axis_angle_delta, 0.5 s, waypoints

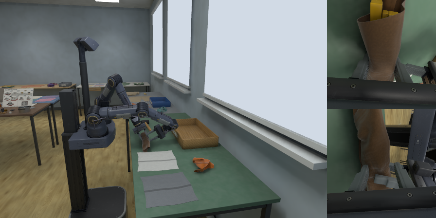R 458 -117 64, -86 15 -49, -50 0 87, 50. L 424 -81 38, 42 -29 -86, 90 1 43, 43. Base. Camera 312 -1622 688, 17 95 -25, 99 -17 0

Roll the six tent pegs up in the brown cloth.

right position: 1.0 -3.3 0.9; rotation: 0.02 -1.00 0.00 6.7; gripper: 3.8
left position: 0.0 0.0 0.1; rotation: -0.98 -0.17 0.06 0.1; gripper: 4.0
base: 0.0 0.0 0.0
